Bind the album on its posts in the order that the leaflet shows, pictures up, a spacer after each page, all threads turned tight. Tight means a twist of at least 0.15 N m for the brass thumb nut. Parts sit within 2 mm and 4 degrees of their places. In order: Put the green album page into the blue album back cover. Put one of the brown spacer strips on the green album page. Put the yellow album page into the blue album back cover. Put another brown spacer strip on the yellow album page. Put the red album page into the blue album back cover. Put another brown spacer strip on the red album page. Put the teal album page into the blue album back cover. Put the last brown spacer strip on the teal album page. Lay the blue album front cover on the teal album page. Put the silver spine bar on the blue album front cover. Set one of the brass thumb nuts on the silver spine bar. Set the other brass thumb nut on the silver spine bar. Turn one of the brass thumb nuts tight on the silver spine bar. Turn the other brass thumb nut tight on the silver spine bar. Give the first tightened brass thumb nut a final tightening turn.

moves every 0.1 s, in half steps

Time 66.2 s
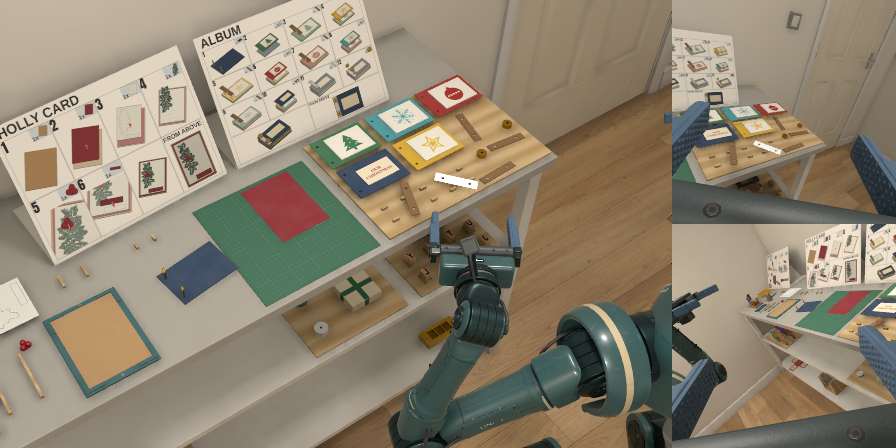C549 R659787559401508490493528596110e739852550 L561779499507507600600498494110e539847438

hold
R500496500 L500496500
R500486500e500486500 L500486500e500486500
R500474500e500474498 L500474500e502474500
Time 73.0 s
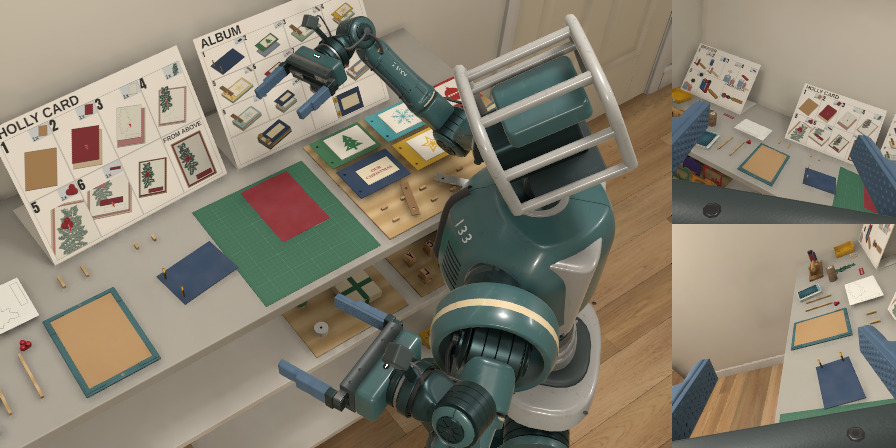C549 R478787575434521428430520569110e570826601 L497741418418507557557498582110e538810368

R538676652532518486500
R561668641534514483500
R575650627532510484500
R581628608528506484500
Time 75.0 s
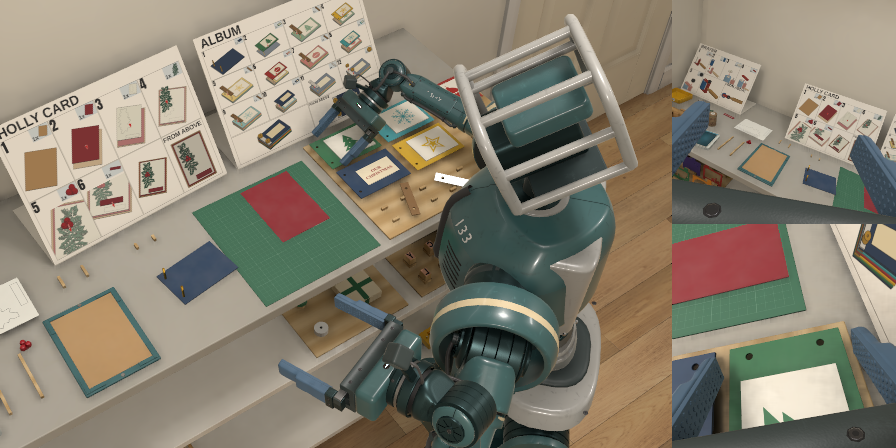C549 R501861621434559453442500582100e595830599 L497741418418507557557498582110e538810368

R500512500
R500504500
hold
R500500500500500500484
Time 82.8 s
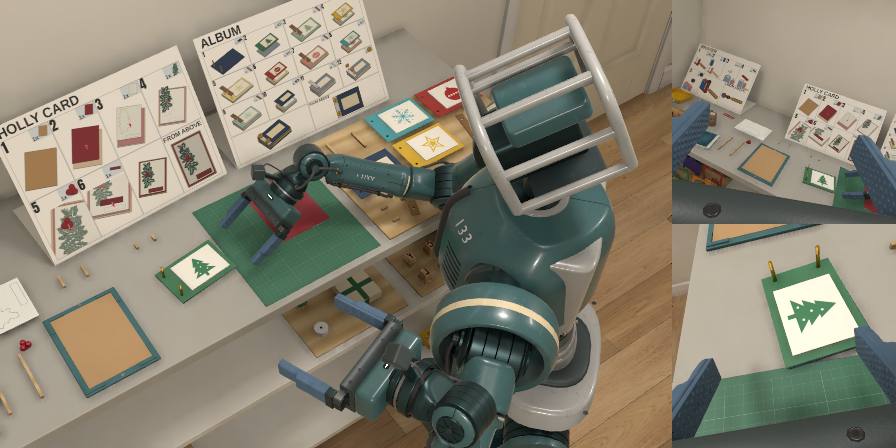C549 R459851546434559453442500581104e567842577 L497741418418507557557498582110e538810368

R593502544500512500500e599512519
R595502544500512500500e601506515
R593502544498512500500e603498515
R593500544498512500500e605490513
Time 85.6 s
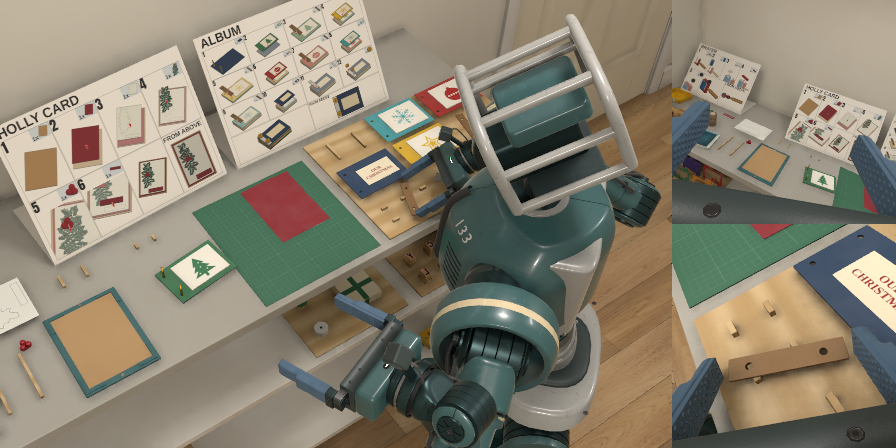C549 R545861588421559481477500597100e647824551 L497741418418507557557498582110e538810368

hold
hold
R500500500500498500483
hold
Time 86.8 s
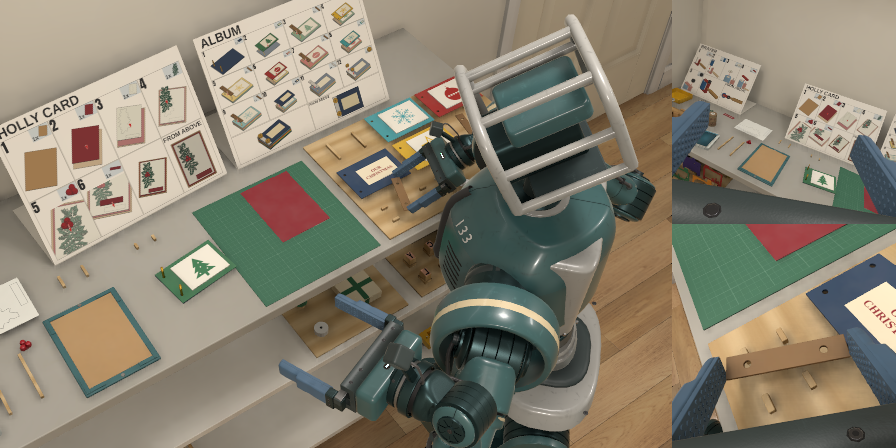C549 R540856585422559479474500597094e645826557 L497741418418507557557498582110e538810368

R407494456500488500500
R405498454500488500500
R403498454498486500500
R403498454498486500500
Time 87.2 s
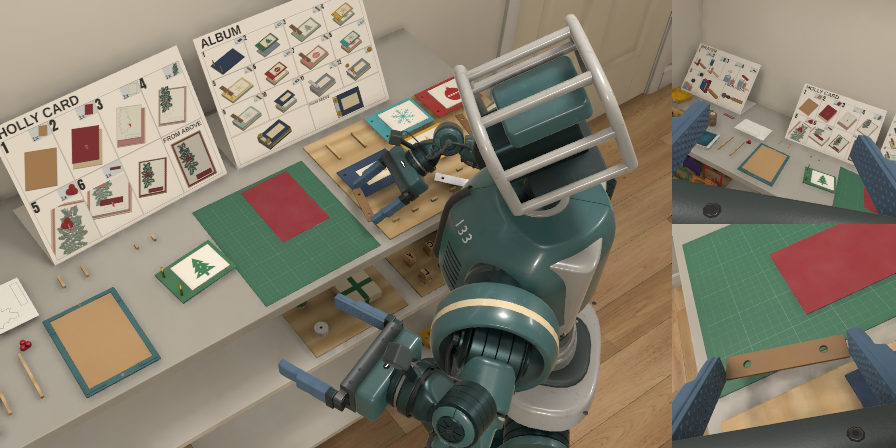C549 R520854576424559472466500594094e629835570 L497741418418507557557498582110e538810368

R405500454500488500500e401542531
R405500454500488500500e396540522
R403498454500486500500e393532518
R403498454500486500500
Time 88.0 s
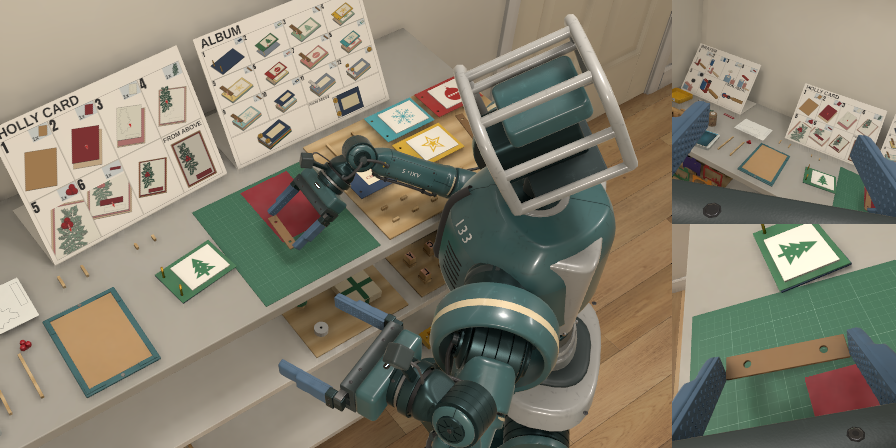C549 R476853555432559458447500585094e584846576 L497741418418507557557498582110e538810368

R405500454500486500500e396496477
R405500454500486500500
R403500452500488500500
R403498454498488502500
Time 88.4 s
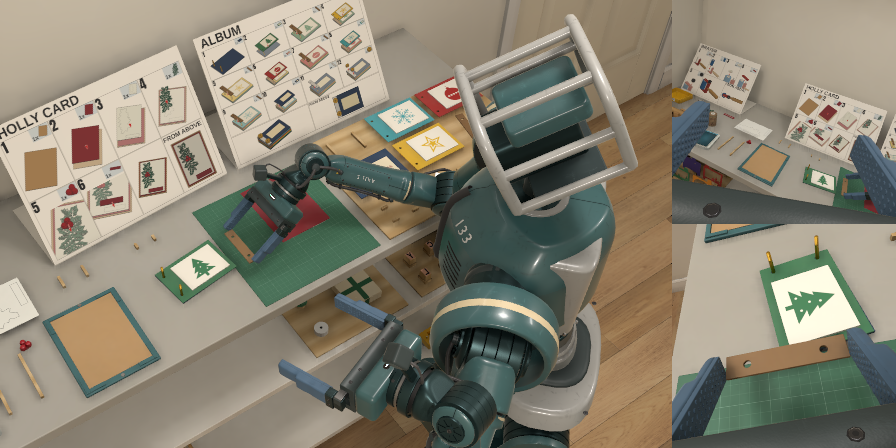C549 R455853545436560451439500579094e562843572 L497741418418507557557498582110e538810368

R405498454498488502500
R407500456500488500500
R414500459500490500500
R435500468500492500500
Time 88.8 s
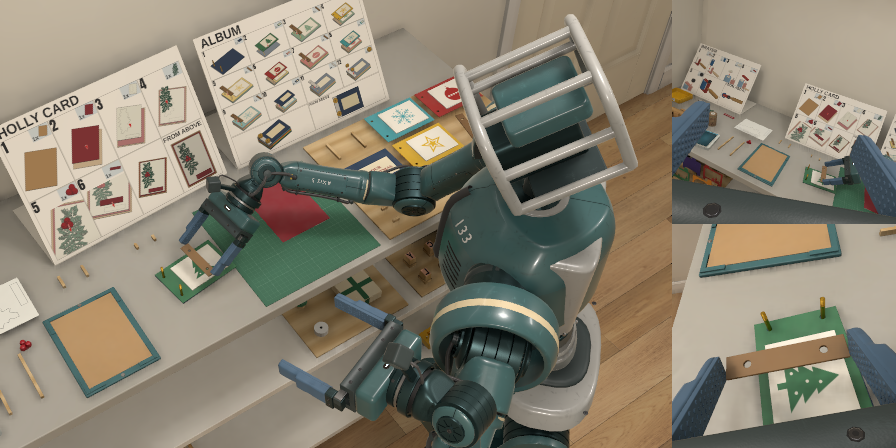C549 R435853536441559445432500574094e542834567 L497741418418507557557498582110e538810368

R459500477500494500500
R480500488
hold
hold
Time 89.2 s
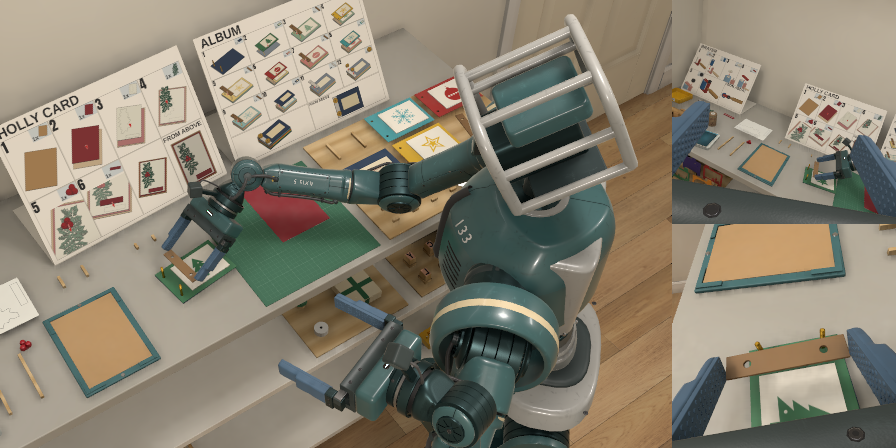C549 R430853533442559444430500572094e536830564 L497741418418507557557498582110e538810368

hold
R489504493
R478506487
R476508483
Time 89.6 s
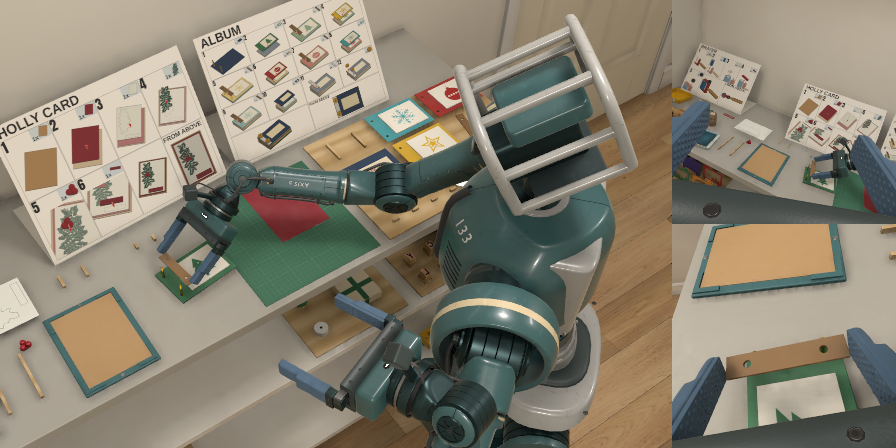C549 R427853531442559444430500572094e534829563 L497741418418507557557498582110e538810368

R480510484
R487512492
R496514497
R500514500
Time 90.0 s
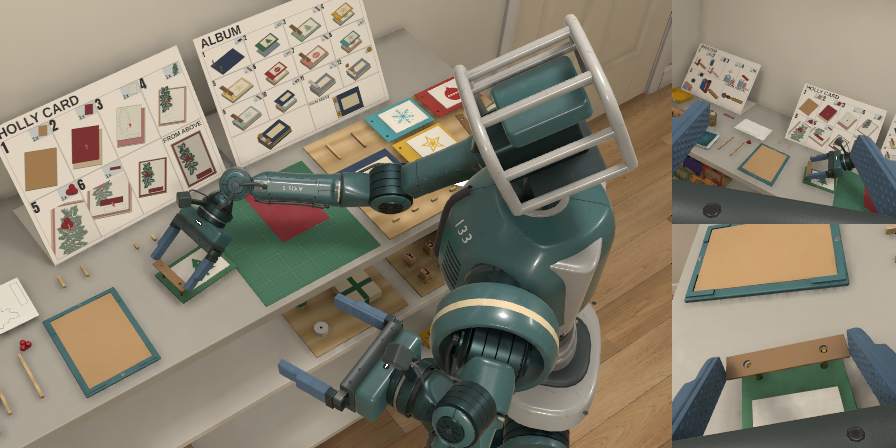C549 R425856529442559444430500572094e532826561 L497741418418507557557498582110e538810368

R500512500
R500506500
hold
hold
R500502500
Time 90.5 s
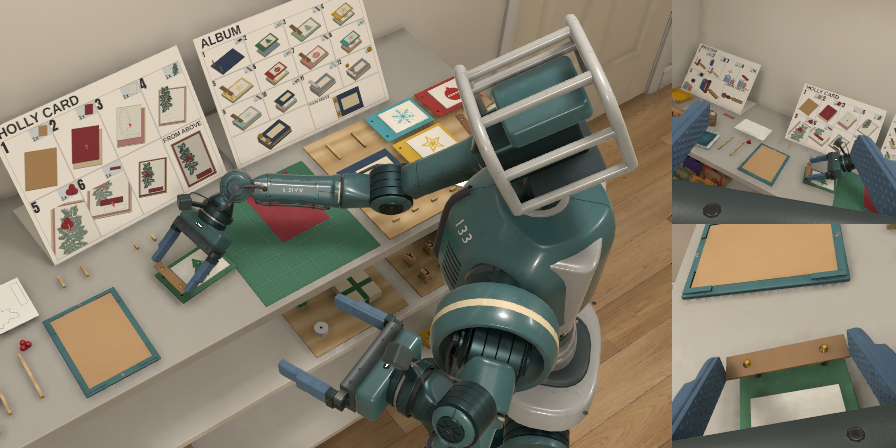C549 R425857529442559444430500572094e532827560 L497741418418507557557498582110e538810368

R498506500
R498514500
R500522500e498502488
R500528500
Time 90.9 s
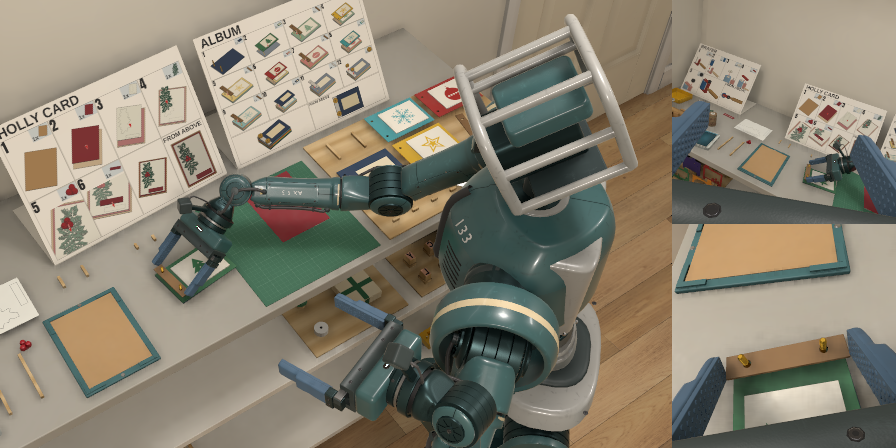C549 R424860529442559444430500572094e531827559 L497741418418507557557498582110e538810368

R500526500
R500516502
R500506500500498500510
hold
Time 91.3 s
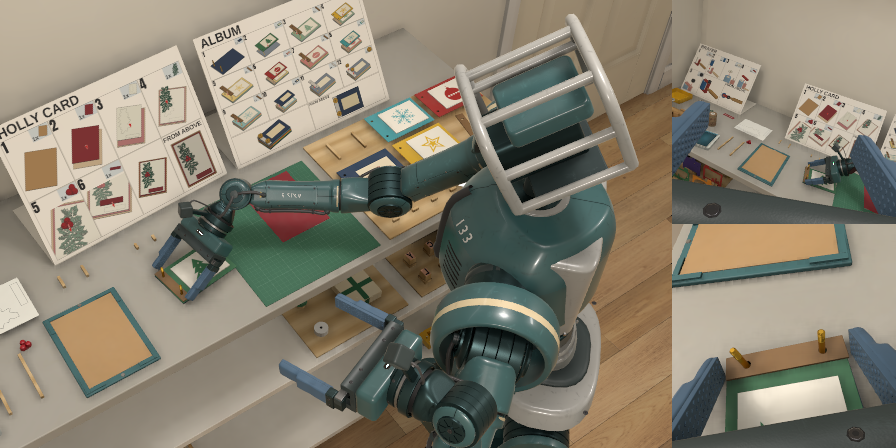C549 R424863529443559443430501571101e531826558 L497741418418507557557498582110e538810368

R502506500502500500500
hold
R500496502
R501480504
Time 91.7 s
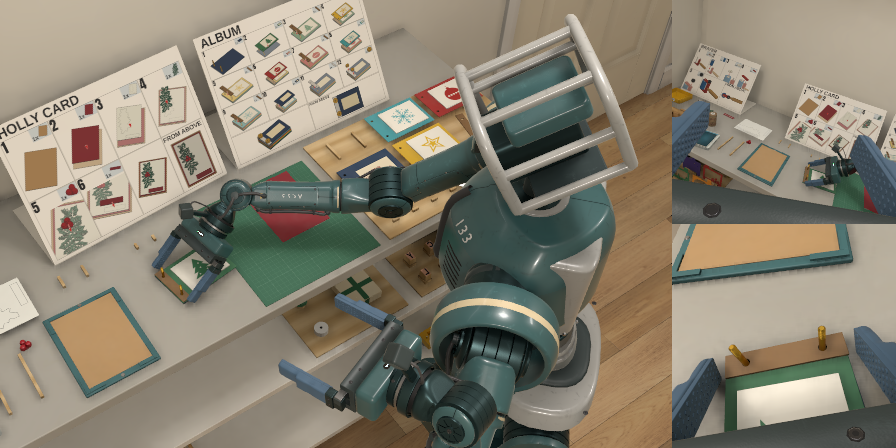C549 R425863529443559443430500571104e531827558 L497741418418507557557498582110e538810368

R505462505500500500495
R520446514
R536438528
R558458545500502500500
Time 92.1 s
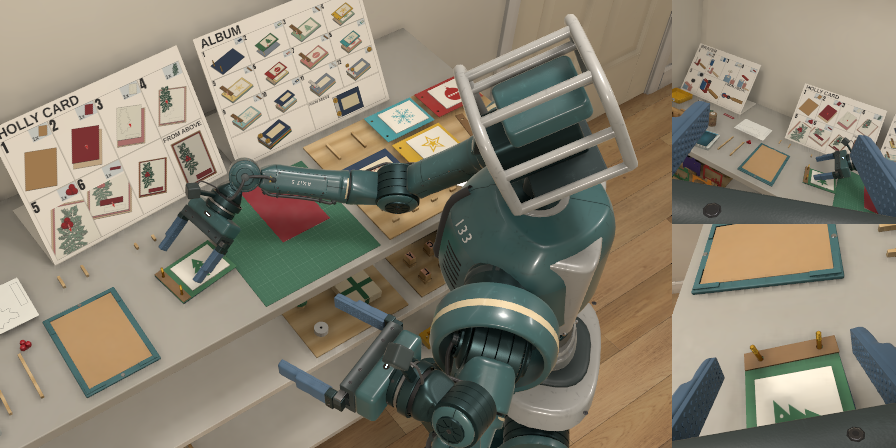C549 R429853532442559444430500572099e535829564 L497741418418507557557498582110e538810368

R576484555e568544540
R585500562498502500500
R587500563498502500500
R587500563500502498500
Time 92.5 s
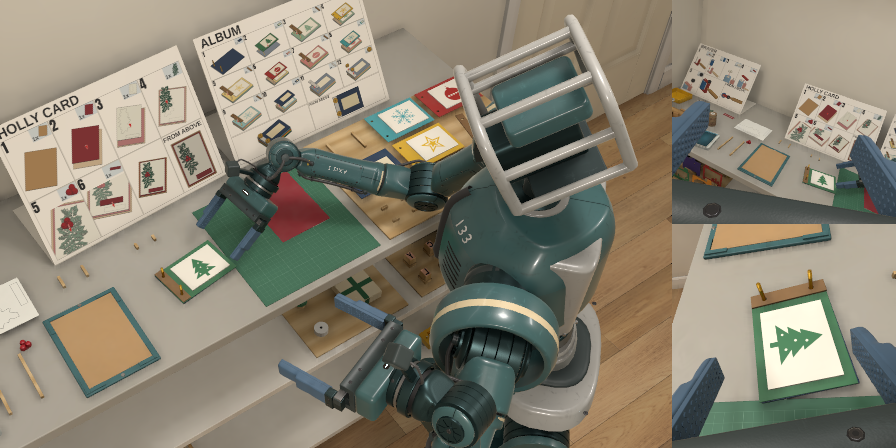C549 R448851547441559445432500573099e551838573 L497741418418507557557498582110e538810368

R587500563500502498500e580520538
R585500564500504500500e581516532
R585502564e583510534
R585502564498502500500e583504534
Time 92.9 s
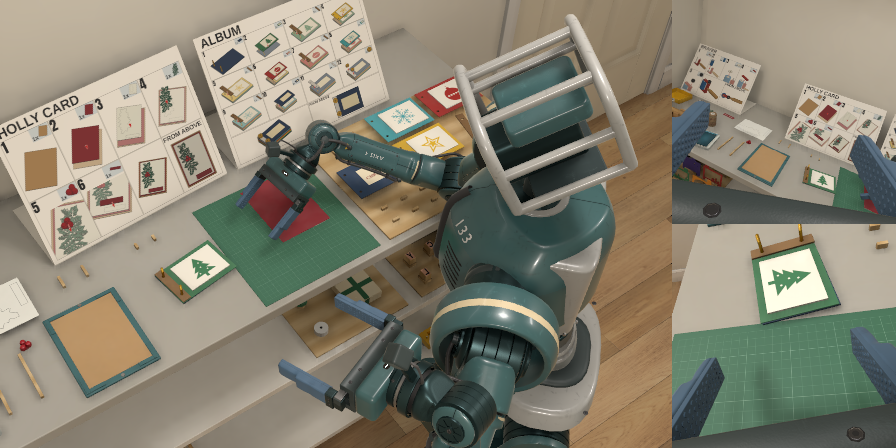C549 R467851561439559447434500575099e569841581 L497741418418507557557498582110e538810368

R587500563498502500500e583500530
R587500565500502498500e584496525
R585500565500502500500
R585500565500504500500
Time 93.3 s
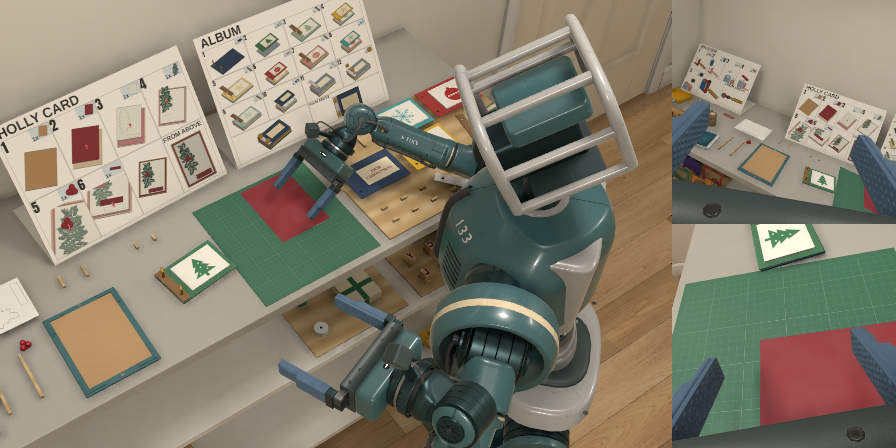C549 R485851575438559448436500577099e587841587 L497741418418507557557498582110e538810368

R585500565
R585500564500502500500e573486507
R585502565500504500500e570486499
R585502565e566484497
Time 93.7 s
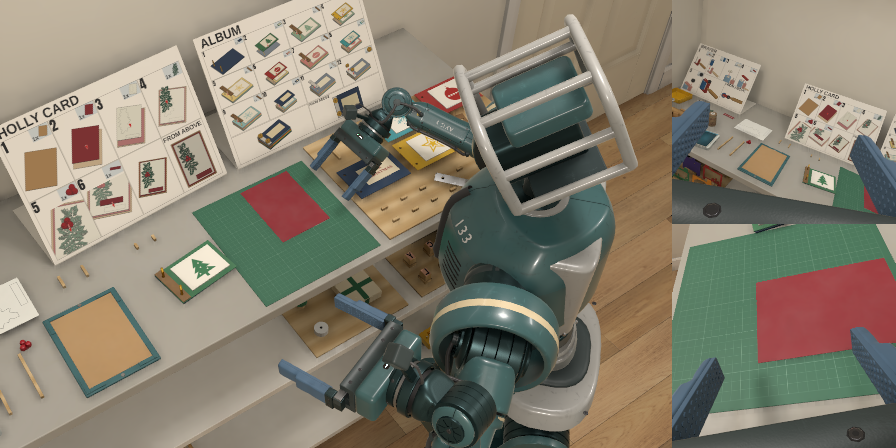C549 R504851588437560450438500578099e604837588 L497741418418507557557498582110e538810368

R585500565500504500500e562482496
R585500565e556482493
R585500565500504498500e550482494
R585502565
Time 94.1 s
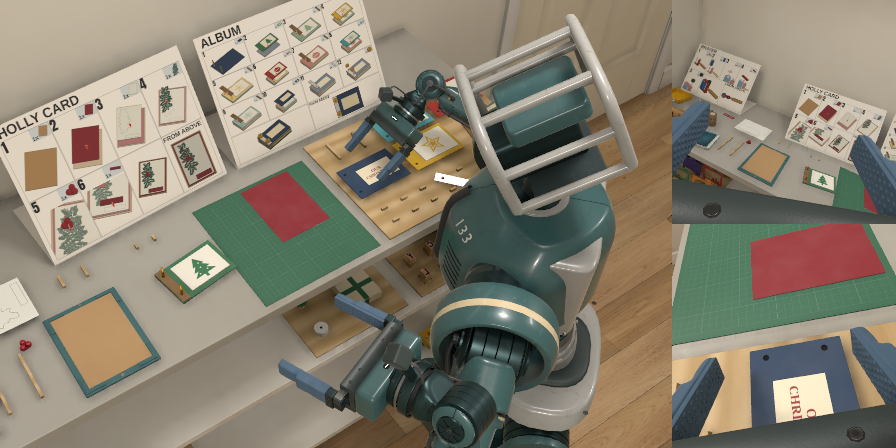C549 R522851602436560452440500580099e616834587 L497741418418507557557498582110e538810368

R585502567500504500500
R585500567
R587500565500504500500
R583502562
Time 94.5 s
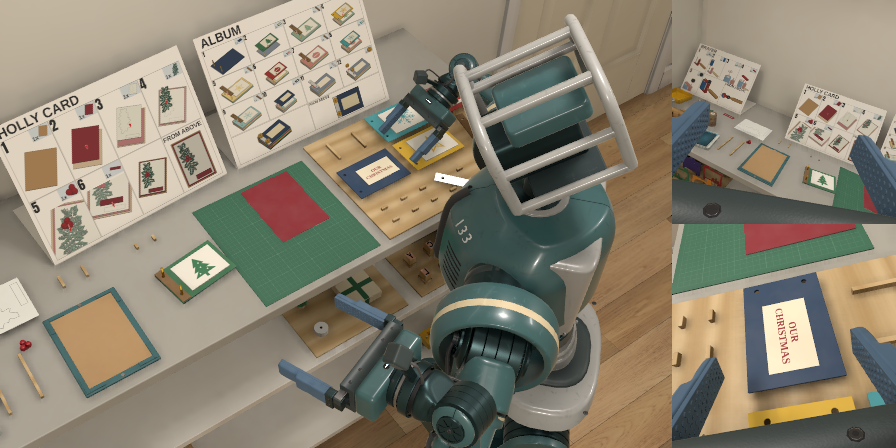C549 R538851614435560453441500581099e625829586 L497741418418507557557498582110e538810368

R576502559500504500500
R558500545
R538500529
R518502514
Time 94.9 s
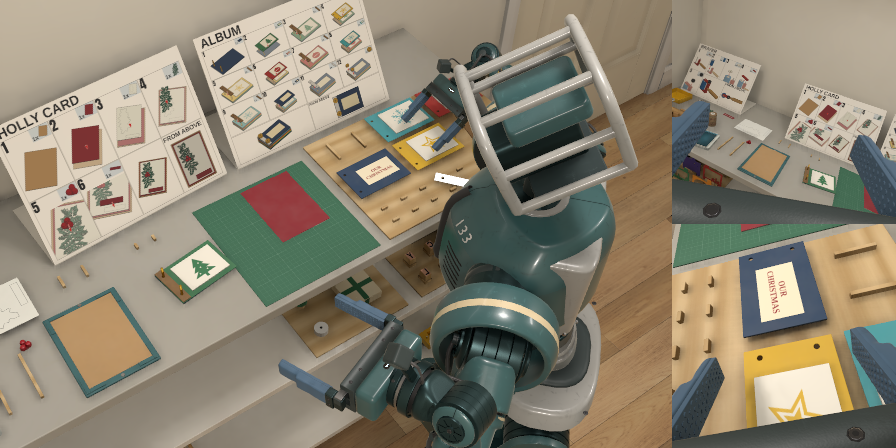C549 R552851624434560454443500582099e628826587 L497741418418507557557498582110e538810368

R507502505
hold
hold
hold
R494510497
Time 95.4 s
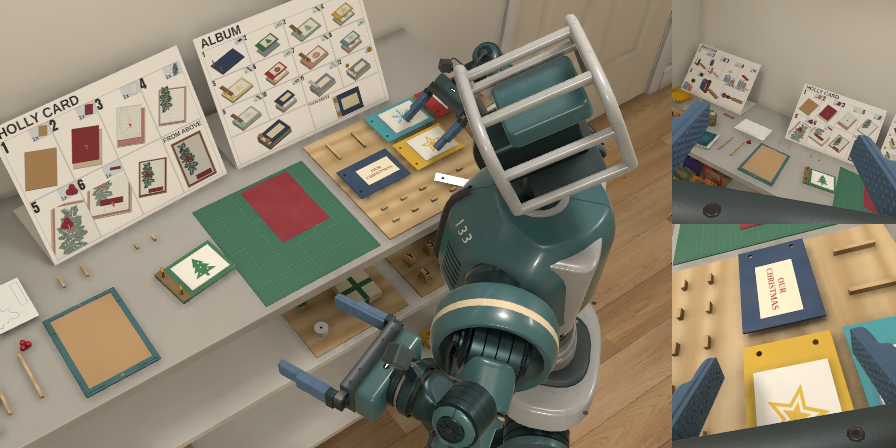C549 R552851625434560454443500582099e628826587 L497741418418507557557498582110e538810368

R489522491
R484532488
R484538486500498500500
R489534489
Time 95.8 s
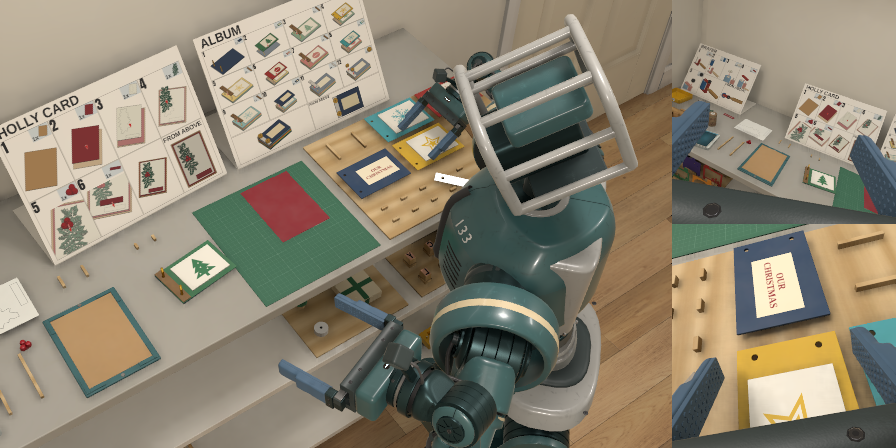C549 R549857622434560454442500582099e627828586 L497741418418507557557498582110e538810368

R493526495e489512493
R498520498
R500518498
hold
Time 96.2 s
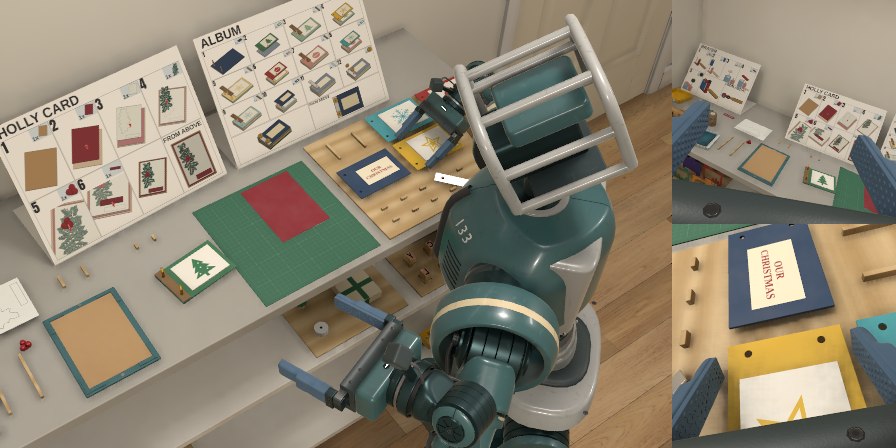C549 R548862621435560454442500581099e625830584 L497741418418507557557498582110e538810368

hold
R498500500500500498485
hold
R500500500500500500500
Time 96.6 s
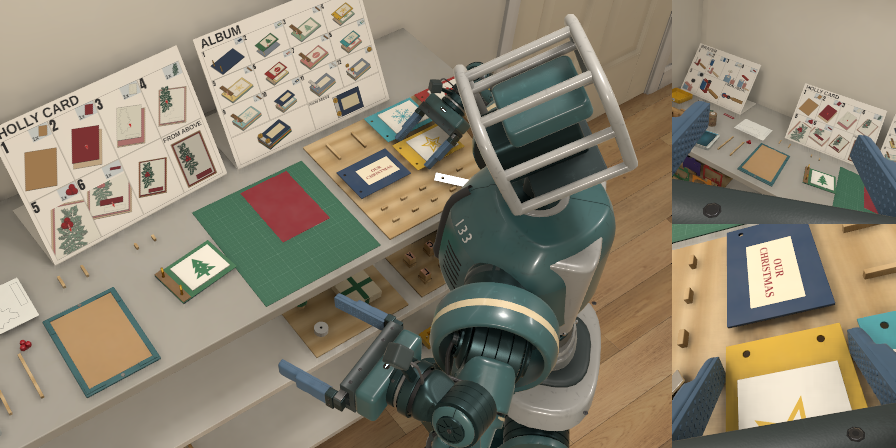C549 R548862621435560454442500581095e625830585 L497741418418507557557498582110e538810368

hold
R500498500
R500484500
R494468497
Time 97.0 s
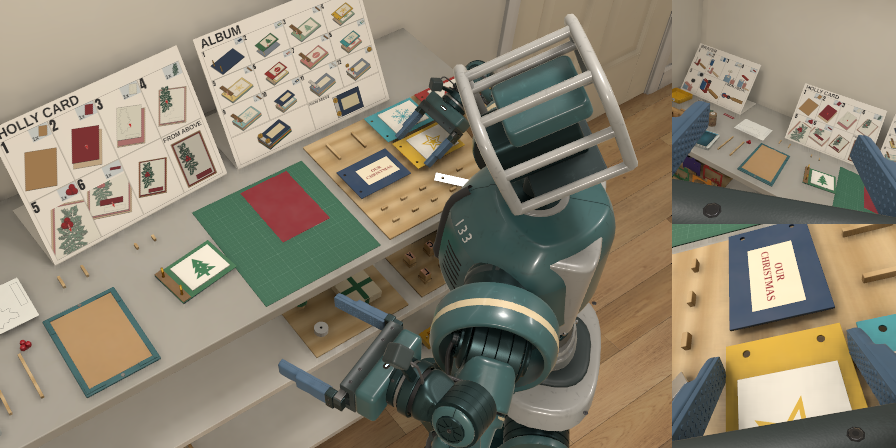C549 R548860621435560454442500582094e626830585 L497741418418507557557498582110e538810368

R471462480500498500500
R448468460
R429482449500496500500
R420494442
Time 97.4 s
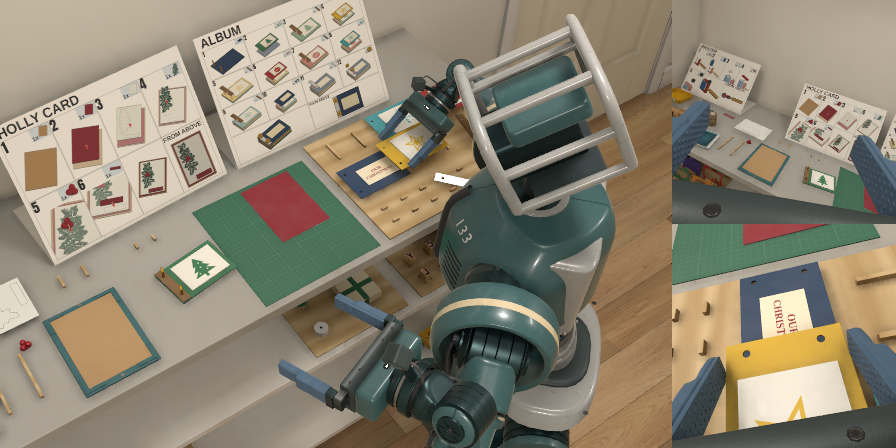C549 R536855612436560452440500580094e624830586 L497741418418507557557498582110e538810368

R418498440500498502500
R417498438498498502500e462522499
R418498440498496500500e456522504
R418498440500496500500e452518506
